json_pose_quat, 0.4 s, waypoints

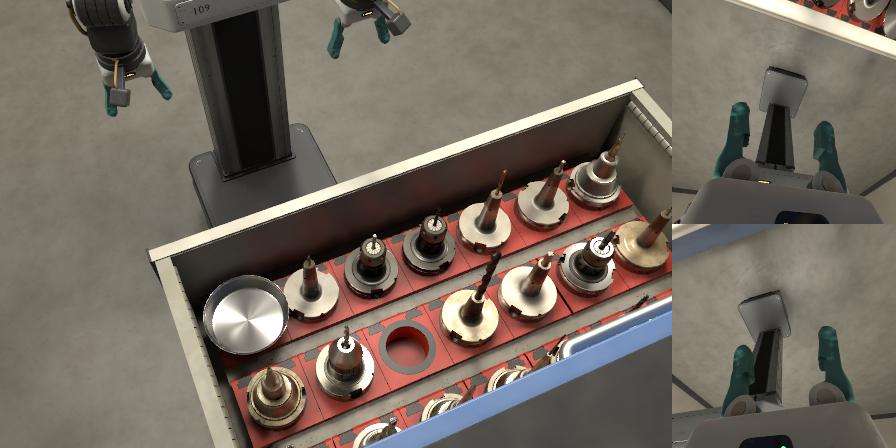R 336 -268 323, 0 0 -100, 0 -100 0, 72. L 394 85 362, 0 0 -100, 0 -100 0, 72. Camera 1108 -263 1117, -47 21 -86, 39 92 0
{"right": {"position": [0.336, -0.268, 0.323], "rotation": [0.000, -1.000, 0.000, 0.000], "gripper": 0.072}, "left": {"position": [0.394, 0.085, 0.362], "rotation": [0.000, -1.000, 0.000, 0.001], "gripper": 0.072}}

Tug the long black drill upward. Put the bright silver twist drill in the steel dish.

{"right": {"position": [0.335, -0.267, 0.314]}, "left": {"position": [0.394, 0.086, 0.353]}}
